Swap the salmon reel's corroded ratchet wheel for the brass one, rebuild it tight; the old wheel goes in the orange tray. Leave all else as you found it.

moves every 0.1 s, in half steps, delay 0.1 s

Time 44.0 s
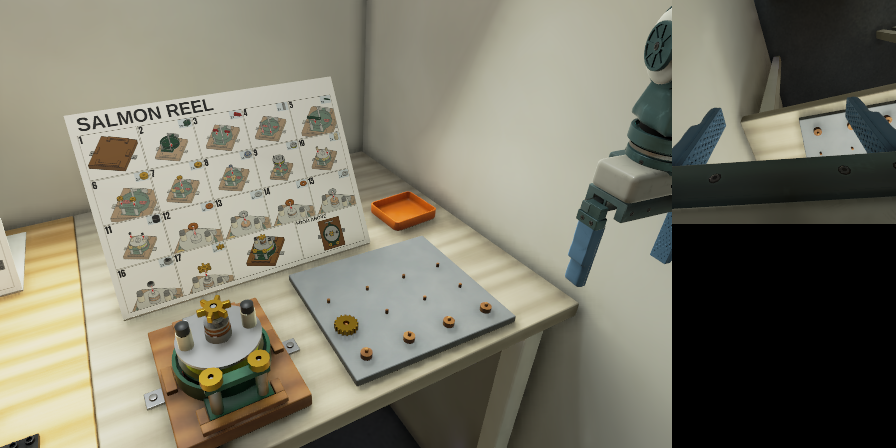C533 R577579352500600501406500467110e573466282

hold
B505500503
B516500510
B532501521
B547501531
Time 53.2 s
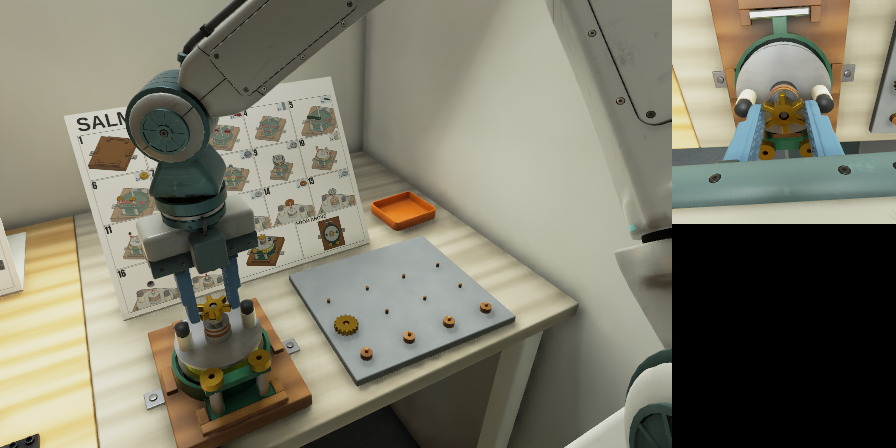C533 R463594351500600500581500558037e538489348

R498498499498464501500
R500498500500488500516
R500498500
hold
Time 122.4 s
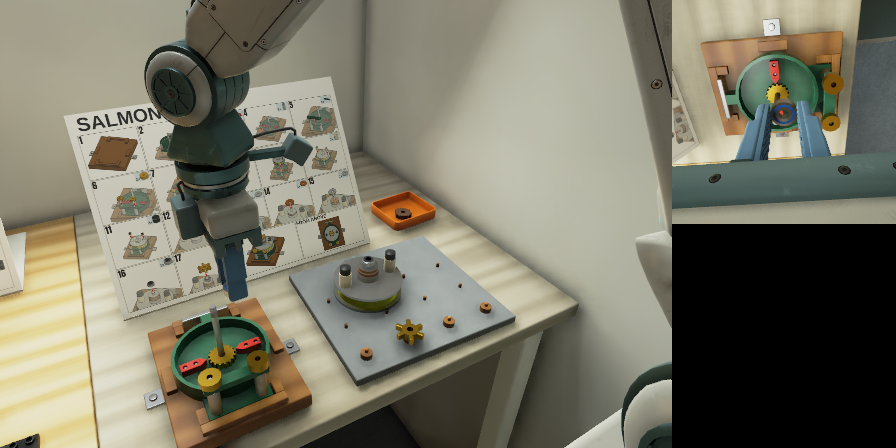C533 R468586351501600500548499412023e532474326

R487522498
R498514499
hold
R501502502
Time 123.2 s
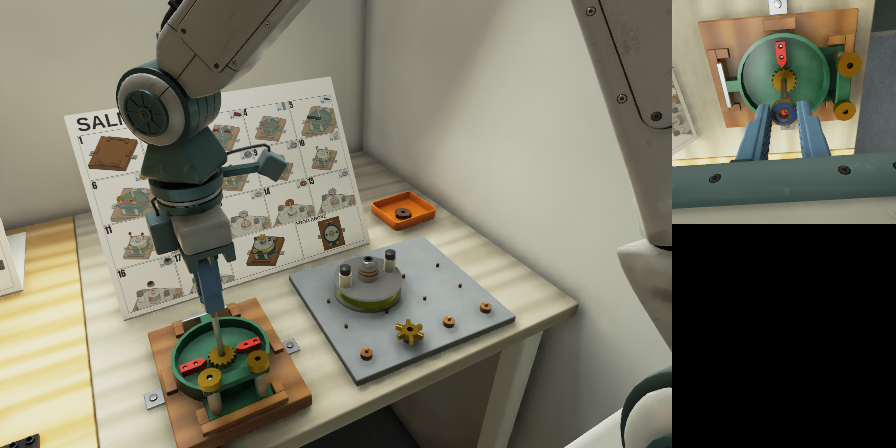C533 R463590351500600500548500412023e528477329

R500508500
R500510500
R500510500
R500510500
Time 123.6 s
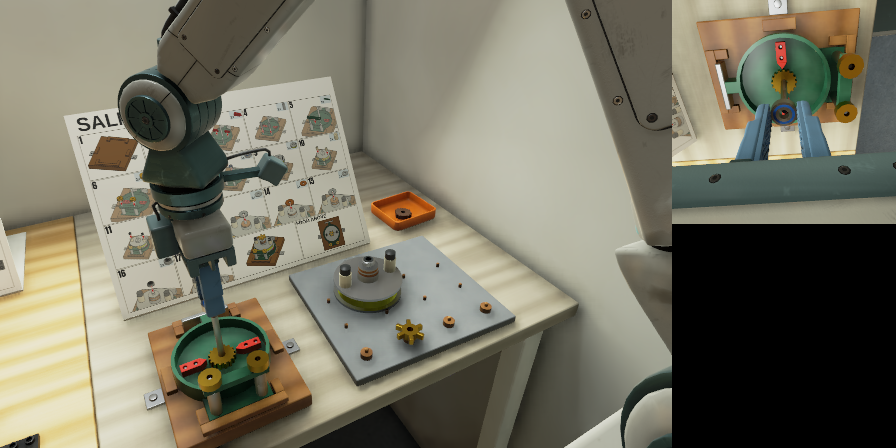C533 R463592351500600500548500412023e527477330

R500510500
hold
hold
hold
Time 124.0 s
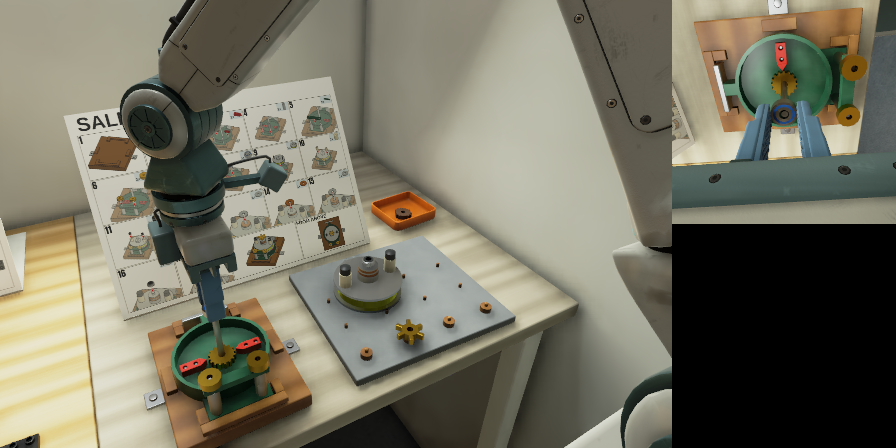C533 R463593351500600500548500412023e526478331

R502512499
R502528499
R499548498
R500558500
R500562500
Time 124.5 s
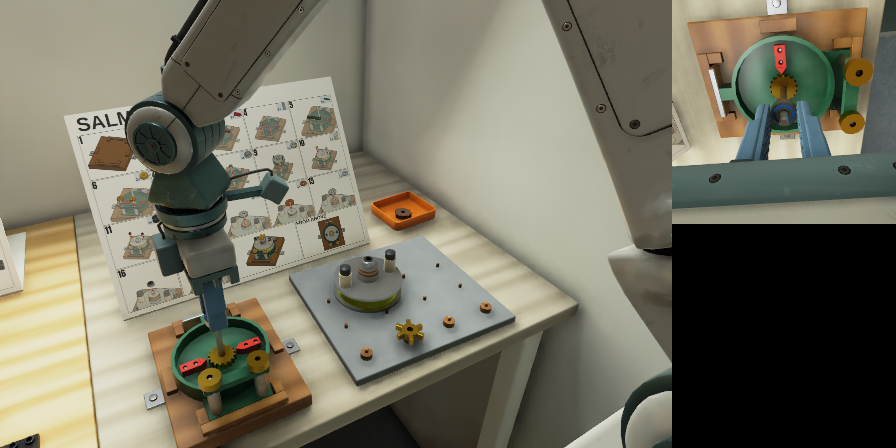C533 R463597351500600500548500412023e524480332

R502556499
R500542500
R500526500
hold
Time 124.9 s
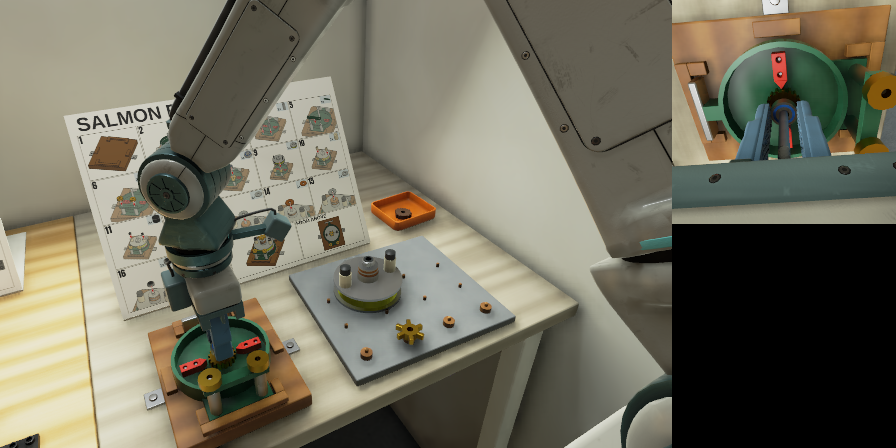C533 R463610351500600500548500412023e519486336

R502502499500500500512
hold
R500500500
hold
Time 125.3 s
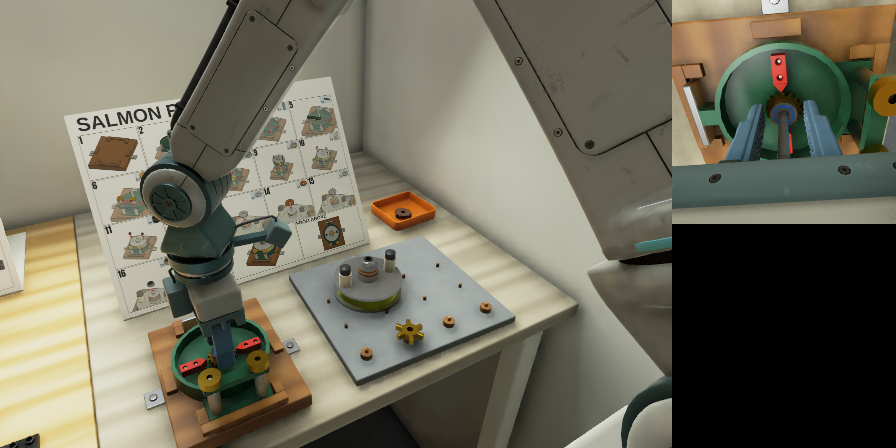C533 R463611351500600500548500412035e518486337

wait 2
R500484500
R500466500
R500444500
R500432500
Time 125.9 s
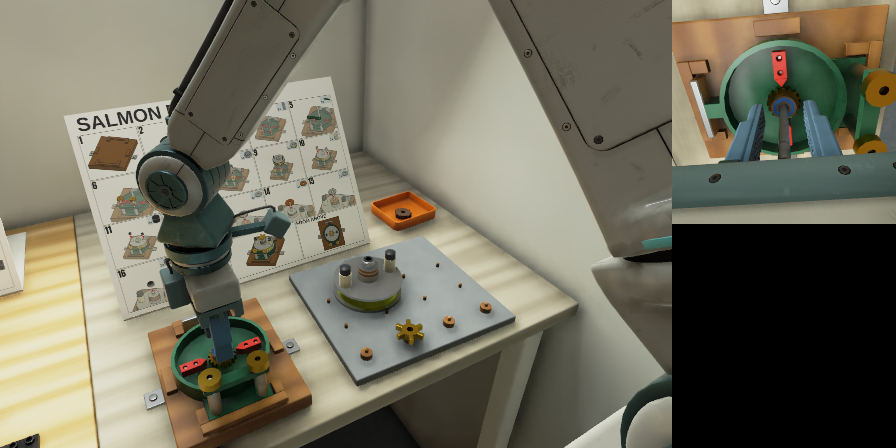C533 R463607351500600500548500412035e520485336

R500424500
R503424503500500500509
R514436512
R528454525
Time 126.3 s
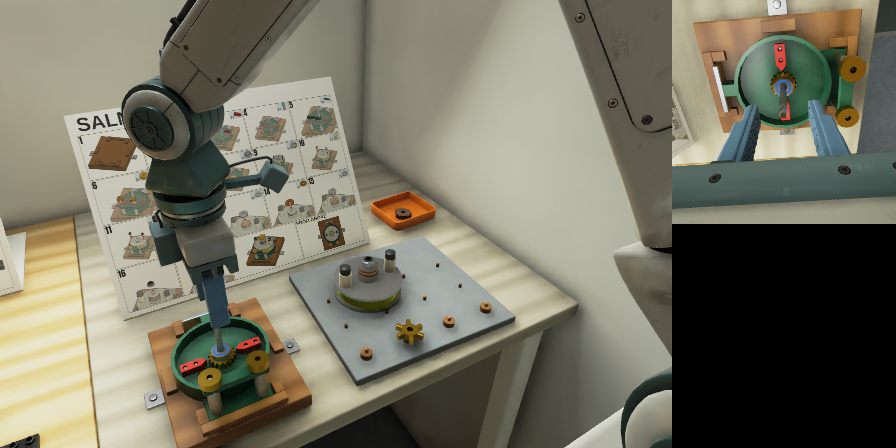C533 R463592351500600500548500412044e526478330

R552474541500498500500
R571488556
R584498564
R586506568e551500518
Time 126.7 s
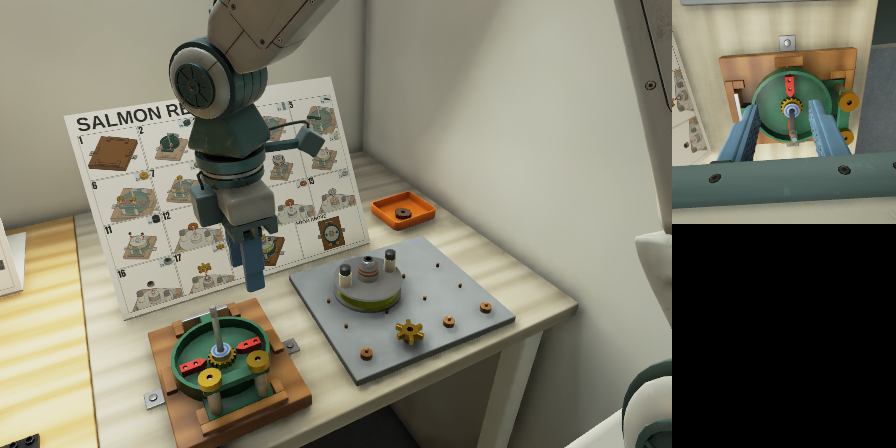C533 R472587358500600500549500413044e535474328

R585514566
R585520566
R583522567500498500500
R583524565
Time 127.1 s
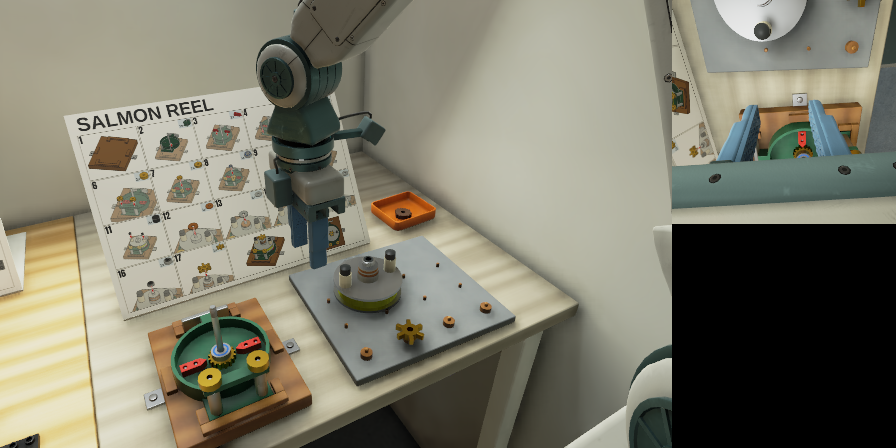C533 R492590374500600500549500413044e544475332

R579526561
R571528556
R555526542
R536522529
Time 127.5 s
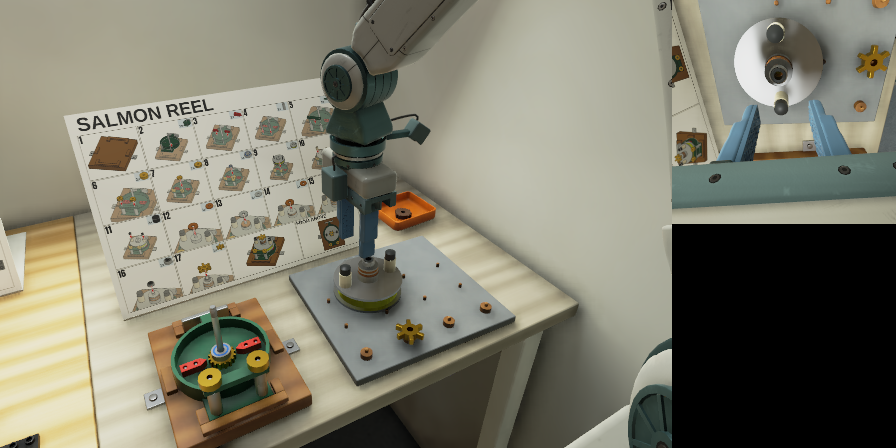C533 R507595386500600500550500413044e552478338

R517516514
R506512505
R500506500
hold
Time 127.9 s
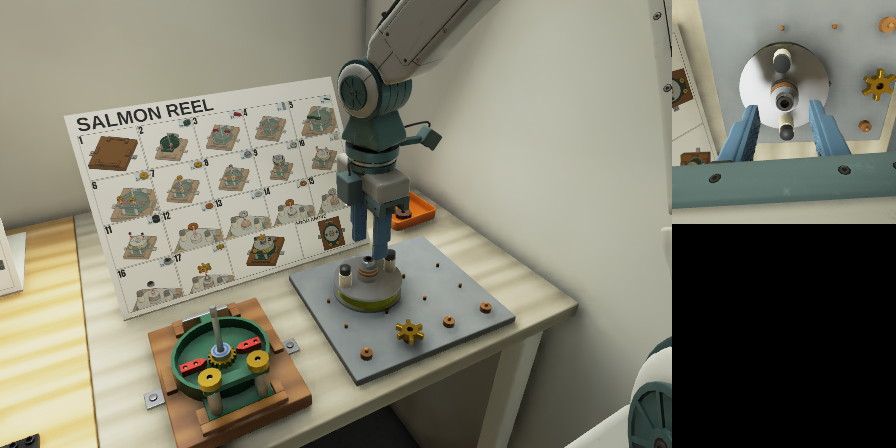C533 R511598389500600500550500413044e554480341

hold
hold
R500512500
R499526498
R499544498
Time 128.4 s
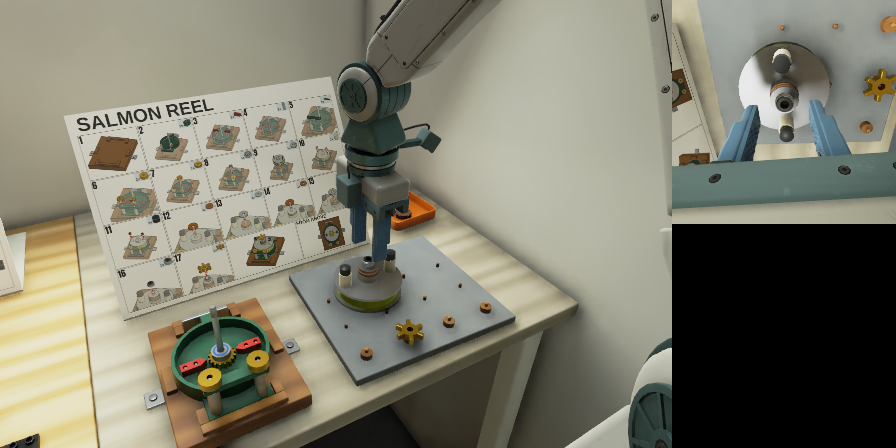C533 R511599389500600500550500413044e554481341

R500552500
R500546500
R500532500
R500514500
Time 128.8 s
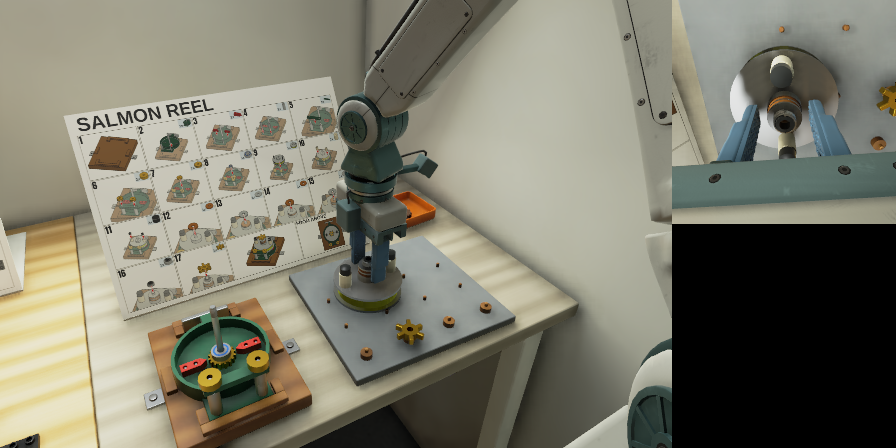C533 R511609389500600500550500413044e552485346

R500504500
R500500500
R500500500501498502478
hold
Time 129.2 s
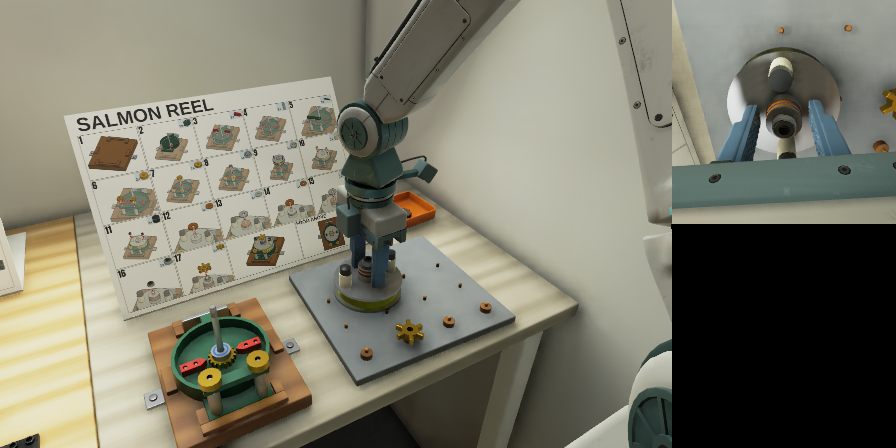C533 R511610389500600500550500413043e551486347

R500500500500500500500
hold
hold
hold
R500486500
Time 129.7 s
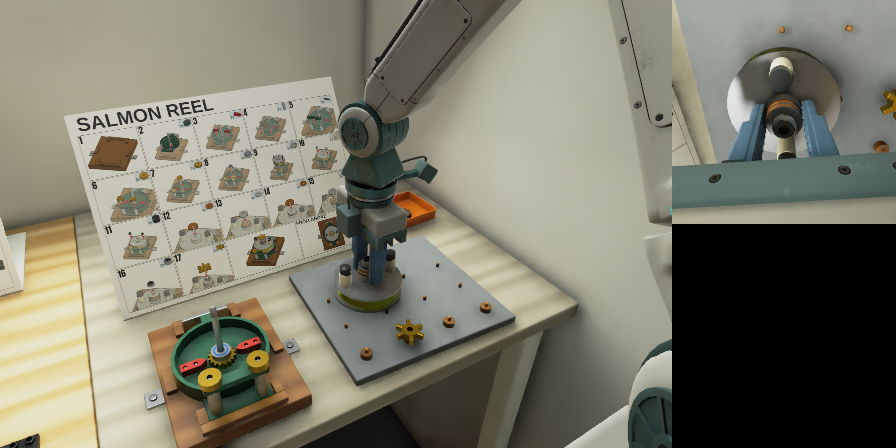C533 R511610389500600500550500413031e551486347

R498468499
R486440490
R472422477
R450418461
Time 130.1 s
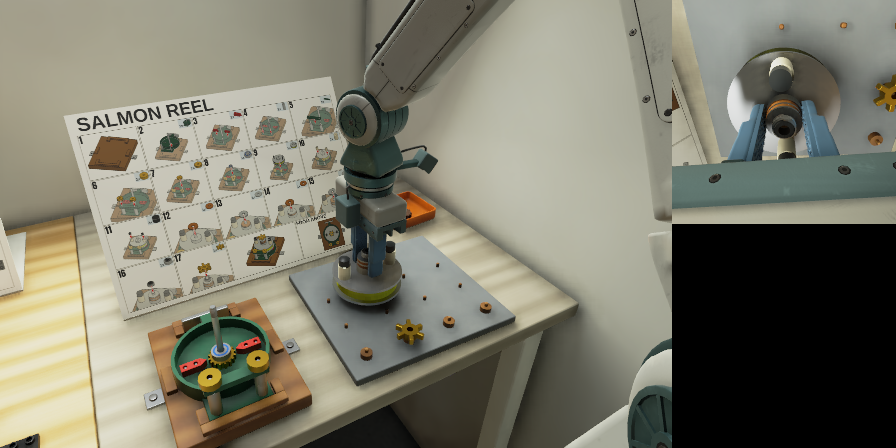C533 R510605388500600500550500413031e552483344

R434426449
R424436442
R420444437
R417452435
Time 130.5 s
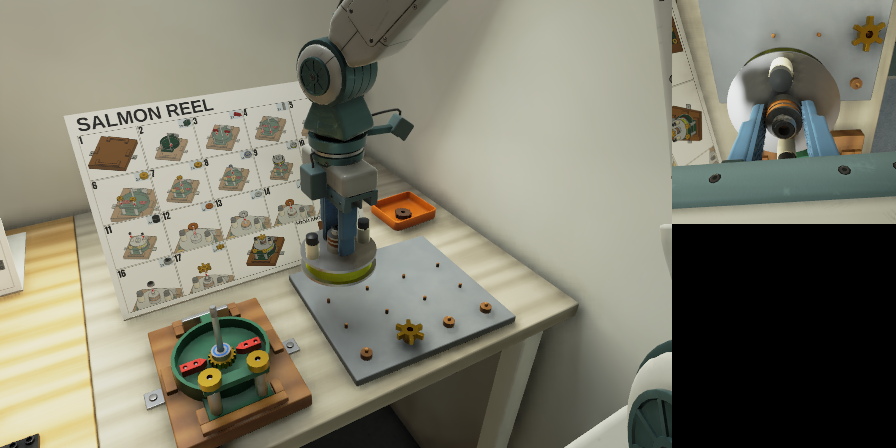C533 R497589378500600500550500413031e548475333

R415458434
R412464433
R412472431
R414484432e462504493
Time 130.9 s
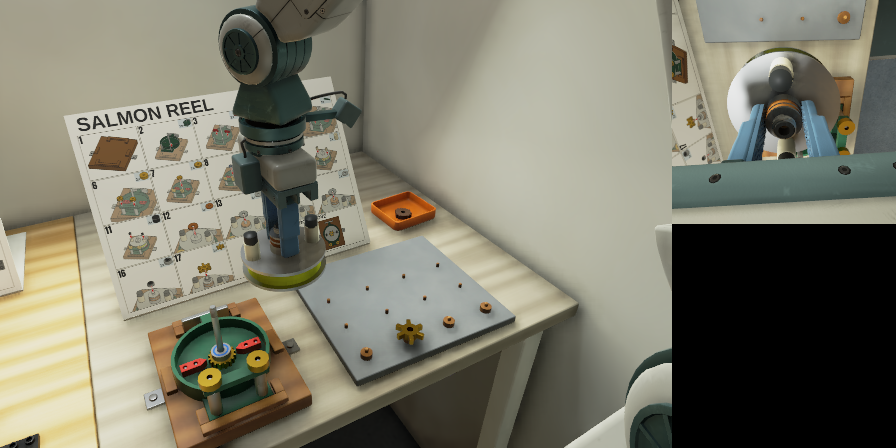C533 R480581365500600500550500413031e541472326

R421496439
R442512455
R465522473
R486522490
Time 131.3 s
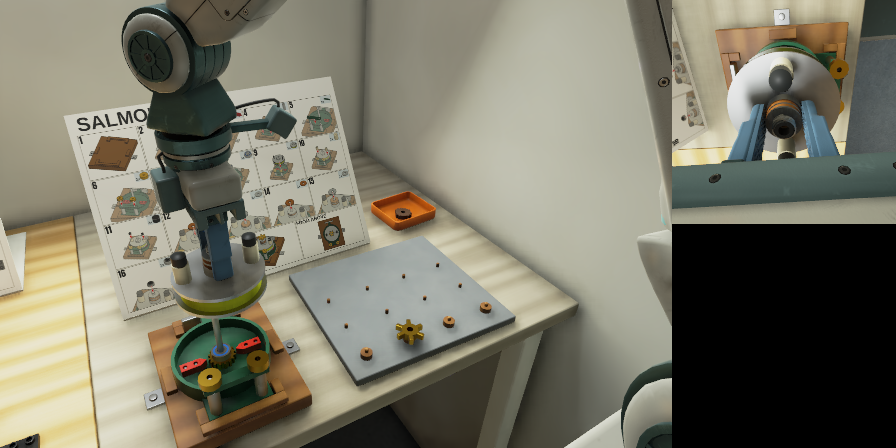C533 R465580352500600500550500413031e533473325

R498514499
hold
hold
R502498499
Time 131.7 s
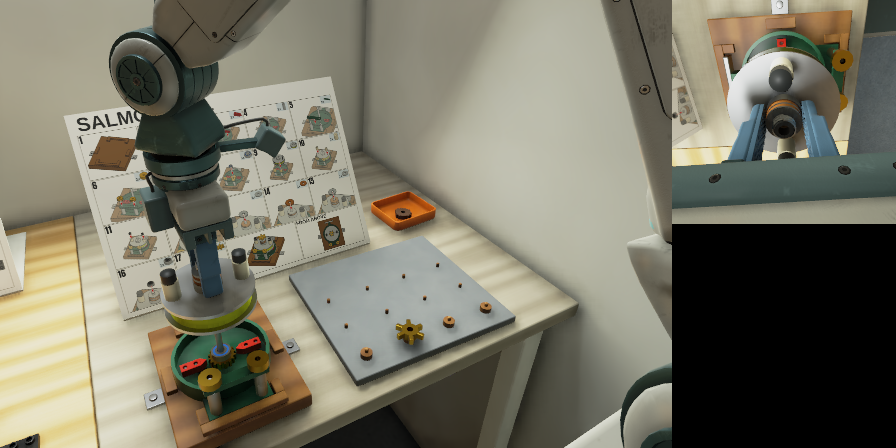C533 R463583351500600500550500413031e531475327

hold
hold
R500502500
R500506500
R500508500
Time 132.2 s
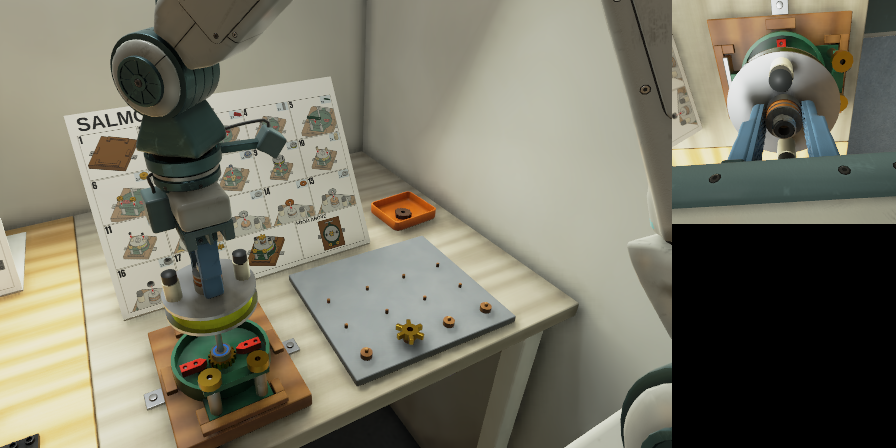C533 R463584351500600500550500413031e531475327

R500508500
R500508500
R500508500
hold
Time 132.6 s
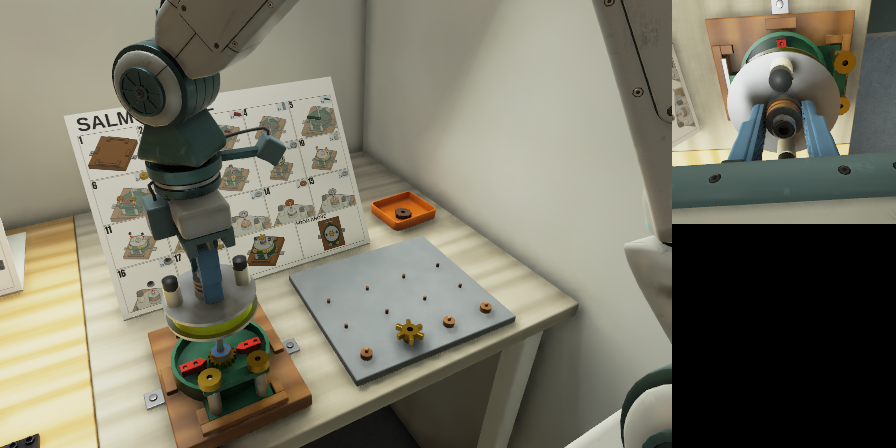C533 R463586351500600500550500413031e530475328

hold
hold
R500512500
R500524500
R501534498
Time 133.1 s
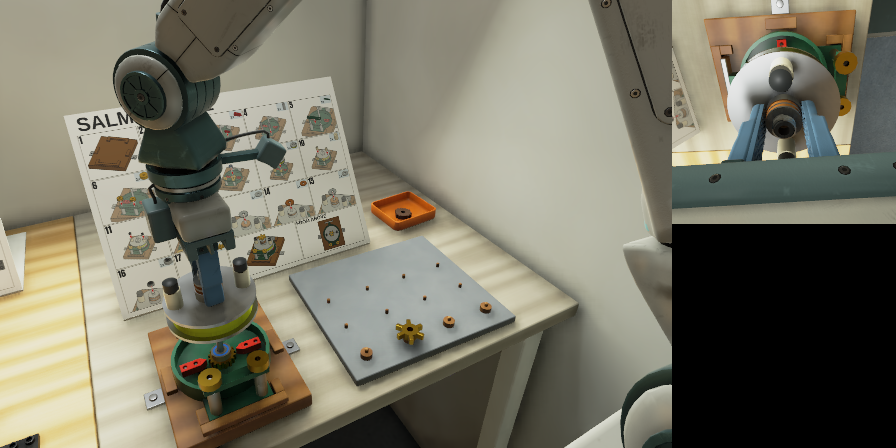C533 R463587351500600500550500413031e529476328

R501534498
R502530499
R500524500
R500520500
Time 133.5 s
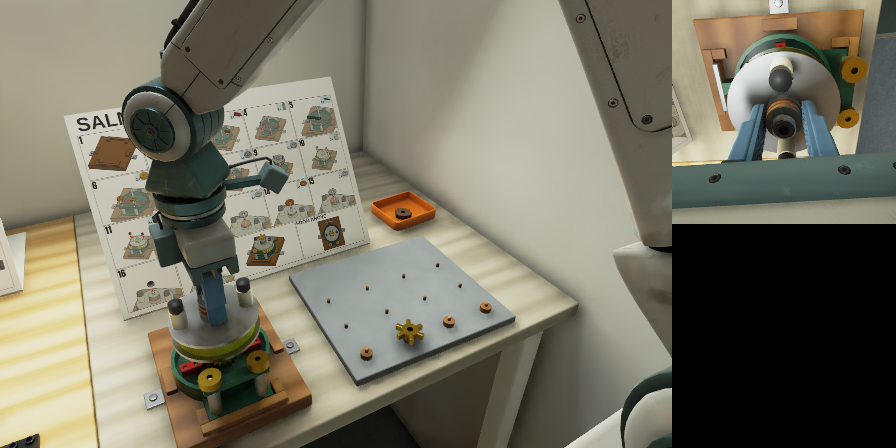C533 R463595351500600500550500413031e527479331

R499520498
R500520500
R500518500
R502518499
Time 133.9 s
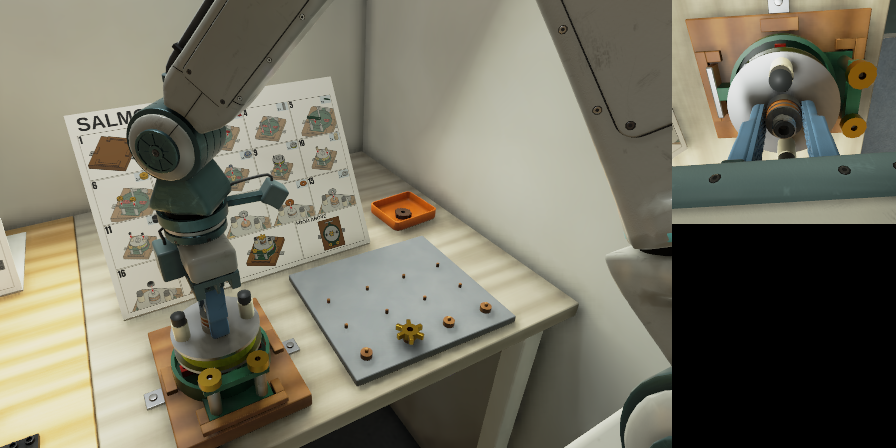C533 R463599351500600500550500413031e525481333

R502516499
R500510500
R500504500500500500512
hold
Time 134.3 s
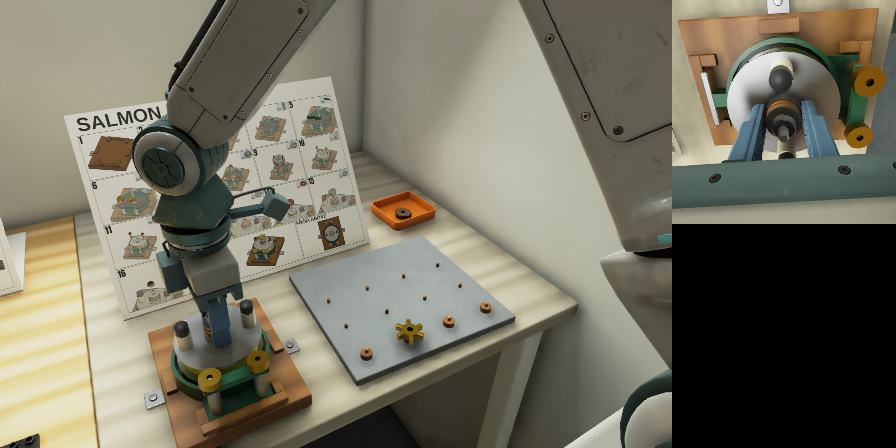C533 R463602351500600500550500413031e523482334

hold
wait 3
R500486500
R500468500
R500448500
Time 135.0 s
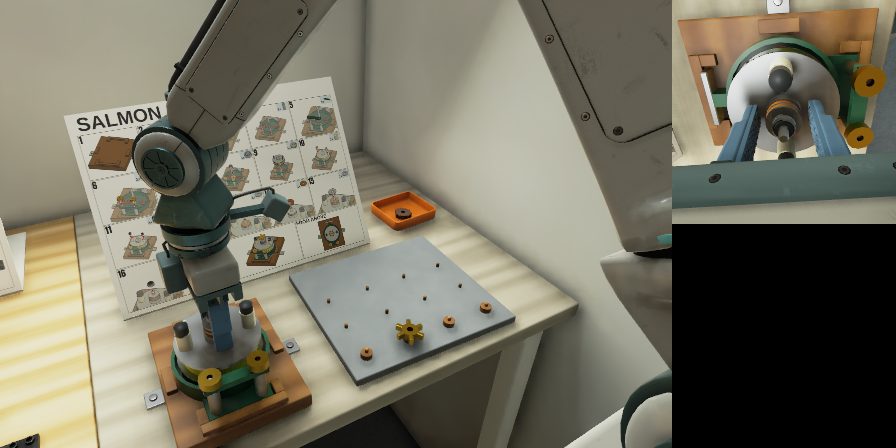C533 R463602351500600500550500413043e523482334

R502436501500500500503
R516436505
R538444507
R569468512
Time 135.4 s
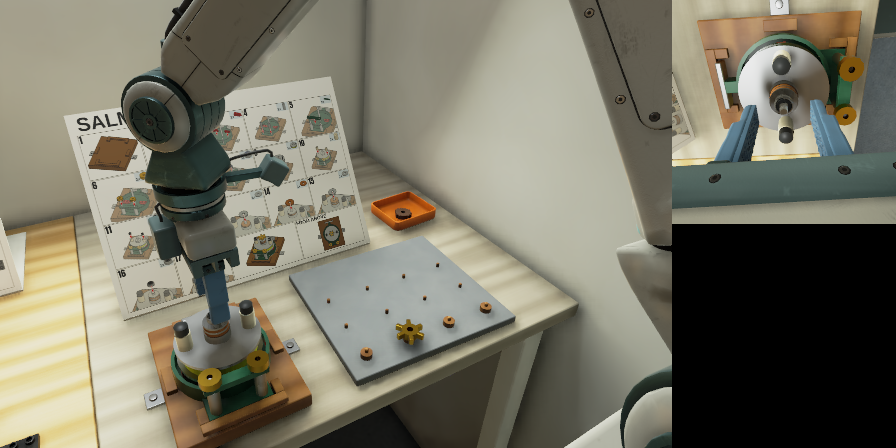C533 R464590351499600500550500413046e529476329

R593490518
R607510522
R611520521
R608528519
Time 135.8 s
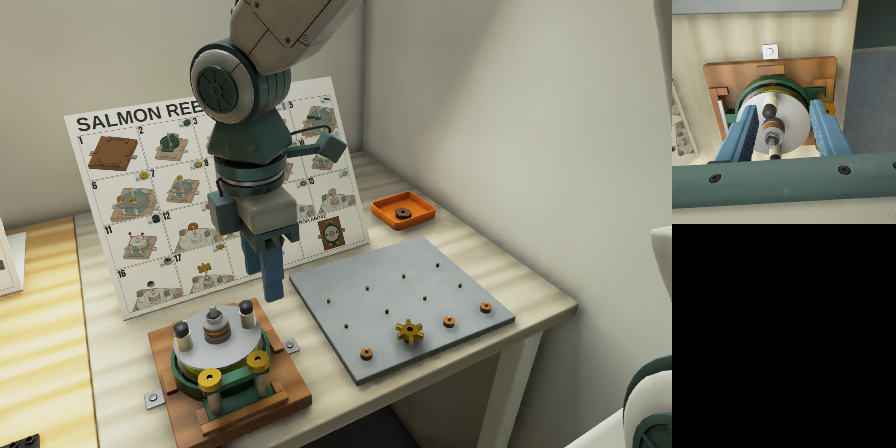C533 R481587354499600500550500413046e540471324

R606532520
R605538520
R605540520
R600542520
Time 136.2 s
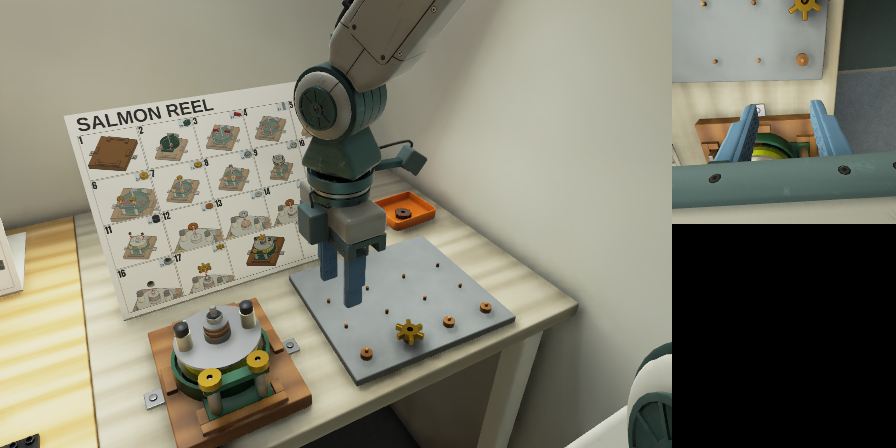C533 R503593359500600500550500413046e549469323

R591542516
R569538512
R544530507
R520520504
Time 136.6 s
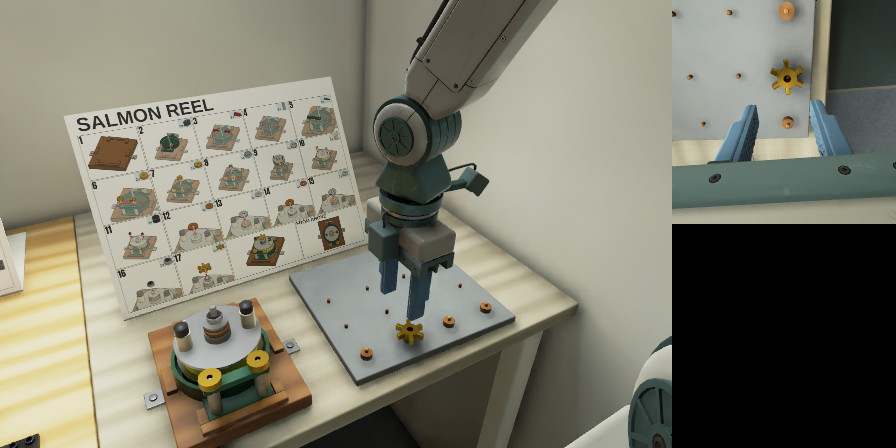C533 R520601362500600500550500413046e555471327

R507514502
hold
hold
hold
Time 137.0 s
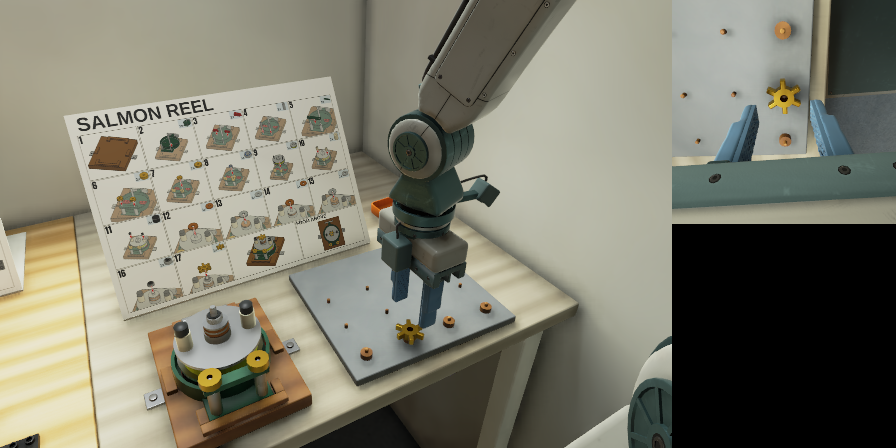C533 R524605363500600500550500413046e556472329

R498510501500502500500e503506510
R498520501
R500534500
R499542498
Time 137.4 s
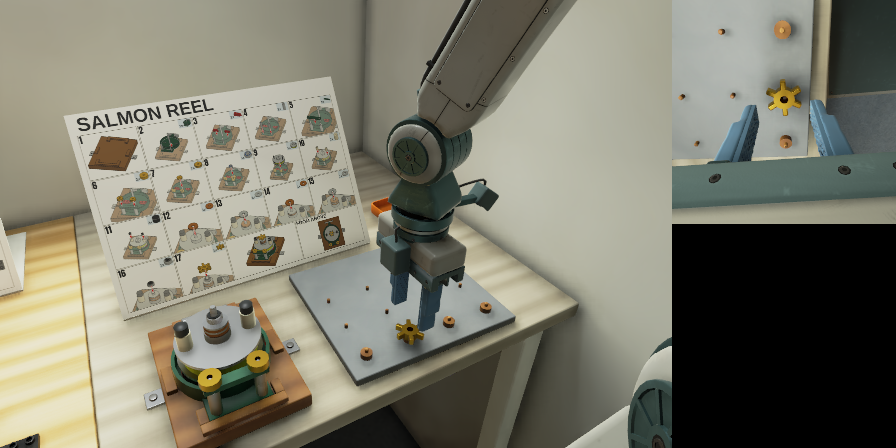C533 R524607363500600500549500413046e556473331

R501538498
R500526500
R500512500
hold
